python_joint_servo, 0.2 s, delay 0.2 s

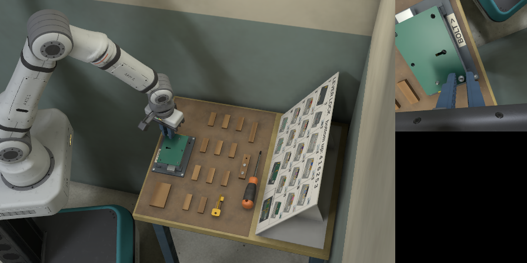R joints -12 27 122 0 31 137, 489 91 50, -1 0 -100, -82 58 0, 14. Torso joints 516. Base. Camera 645 -918 1544, -4 56 -83, 100 -6 -8
arm.servo_j([-0.210, 0.479, 2.126, 0.000, 0.541, 2.397])
arm.gripper.move(0.014)
torso.move(0.516)
base.move(0.000, 0.000, 0.000)

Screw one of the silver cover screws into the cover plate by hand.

arm.servo_j([-0.210, 0.479, 2.127, -0.002, 0.541, 1.497])
